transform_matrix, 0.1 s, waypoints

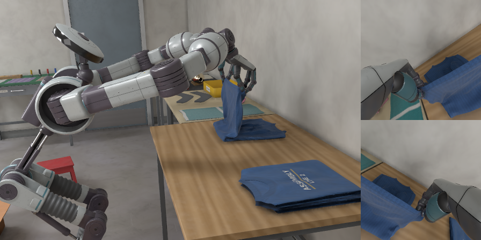R 894 -126 269, -8 2 -100, 99 -6 -8, 0, tips 11 58 149, 30 60 152, 4 70 156. L 912 171 265, -9 0 -100, -99 6 9, 0, tips 20 -48 154, 30 -64 155, 3 -61 154. Base. Camera 292 -1666 608, 18 94 -28, 98 -20 -5
right matrix: 0.063 0.995 -0.082 0.894 0.998 -0.062 0.018 -0.126 0.013 -0.083 -0.996 0.269; gripper: 0.000; thumb: 0.011 0.058 0.149; index: 0.030 0.060 0.152; middle: 0.004 0.070 0.156
left matrix: -0.064 -0.994 -0.088 0.912 -0.998 0.064 0.003 0.171 0.003 0.088 -0.996 0.265; gripper: 0.000; thumb: 0.020 -0.048 0.154; index: 0.030 -0.064 0.155; middle: 0.003 -0.061 0.154
base: 0.000 0.000 0.000

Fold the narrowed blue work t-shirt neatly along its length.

right matrix: 0.063 0.995 -0.083 0.894 0.998 -0.062 0.018 -0.126 0.013 -0.084 -0.996 0.269; thumb: 0.025 0.083 0.137; index: 0.029 0.044 0.144; middle: 0.006 0.054 0.148
left matrix: -0.063 -0.994 -0.088 0.912 -0.998 0.063 0.003 0.170 0.003 0.088 -0.996 0.265; thumb: 0.026 -0.088 0.135; index: 0.028 -0.039 0.143; middle: 0.007 -0.050 0.148
base: -0.036 0.000 0.000
